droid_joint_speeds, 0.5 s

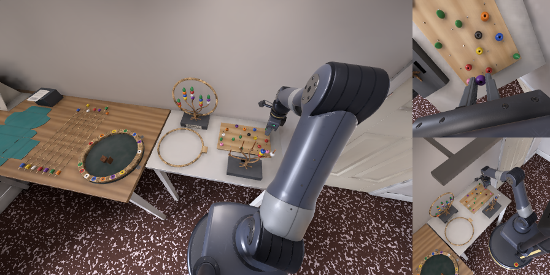R joints 6 42 81 0 58 99, 545 -52 117, 0 0 -100, 97 -26 0, 19. Torso joints 498. Base. Camera 14 168 714, 58 12 -81, 20 -98 0

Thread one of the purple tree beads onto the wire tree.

[0.02, -0.67, 0.47, 0.00, 0.20, -0.02, 0.92, 0.000, 0.000, 0.000, 0.000]
